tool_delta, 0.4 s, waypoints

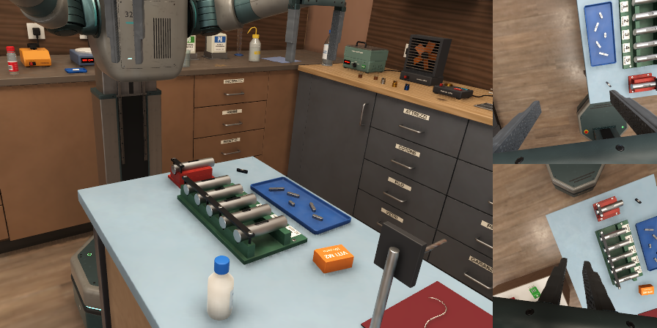R -208 122 751, 0 100 4, 100 0 9, 30. L 172 137 1031, 0 100 0, -83 0 -56, 128. Camera 451, 3 39 92, 100 -7 0

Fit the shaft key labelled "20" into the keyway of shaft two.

R512589541494504576500 L500500500500500500500
